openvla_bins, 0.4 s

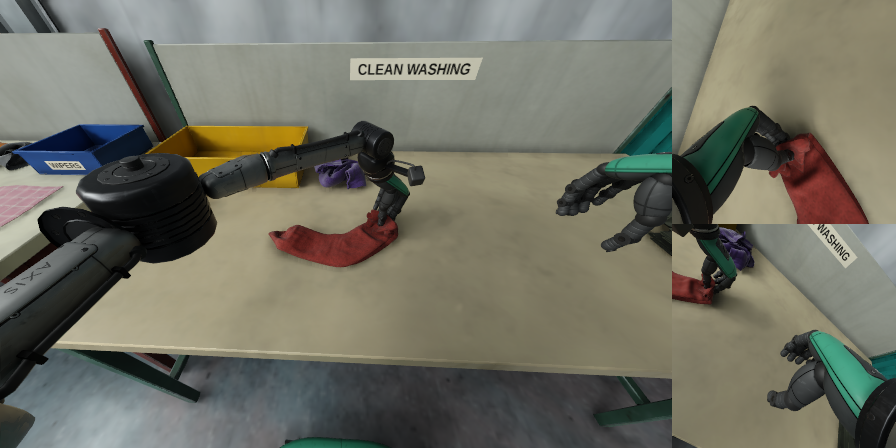R 378 0 335, 0 73 68, -5 -68 73, 59, tips 15 10 124, 21 84 126, 4 84 126, -12 85 122, -28 87 109. L 124 -10 562, -17 80 57, -81 22 -55, 2, tips 14 -36 126, 22 -53 126, 3 -54 126, -13 -48 122, -28 -49 109. Base. Head 3 32. Camera 1234, -1 -73 -68

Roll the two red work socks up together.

128 128 128 128 128 128 158 128 128 128 128 128 128 128 128 128 128 128 128 128 128 128 129 129 129 142 143 110 0 128 128 128 128 128 128 128 128 128 128 128 128 128 128 128 128 128 128 128 128
